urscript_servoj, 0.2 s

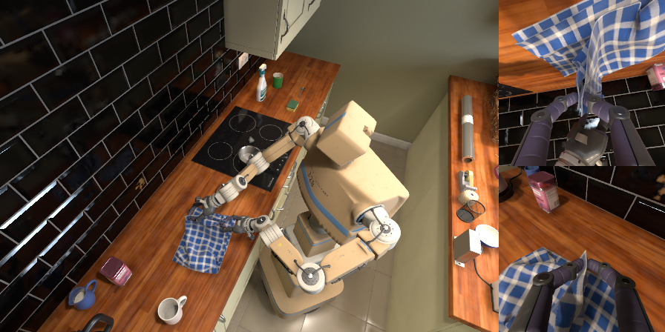R joints 49 7 -44 78 3 -76 137, 640 -152 1047, 77 -10 -63, -13 -99 0, 0, tips 0 -4 145, 0 13 147. L joints 74 12 -87 92 -31 -38 -3, 506 -76 1043, 59 -58 -57, 75 65 11, 0, tips 0 5 147, 0 -12 148. Torso joints 591. Camera 625 515 2165, -24 -60 -77, -94 34 3
servoj([0.8534, 0.1178, -0.7730, 1.3630, 0.0479, -1.3192, 2.3827]) # right
rq_move(255) # right
set_thumb([0.000, -0.004, 0.145]) # right
set_index([0.000, 0.013, 0.147]) # right
servoj([1.2833, 0.2063, -1.5247, 1.6029, -0.5325, -0.6610, -0.0461]) # left
rq_move(255) # left
set_thumb([0.000, 0.005, 0.147]) # left
set_index([0.000, -0.012, 0.148]) # left
set_torso([0.591])

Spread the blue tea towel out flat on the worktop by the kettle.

servoj([0.9103, 0.1068, -0.7878, 1.3532, -0.0153, -1.2524, 2.4107]) # right
set_thumb([0.000, 0.007, 0.140]) # right
set_index([0.000, -0.005, 0.139]) # right
servoj([1.2995, 0.2939, -1.4854, 1.6848, -0.5011, -0.6779, -0.0311]) # left
set_thumb([0.000, -0.023, 0.130]) # left
set_index([0.000, 0.029, 0.122]) # left
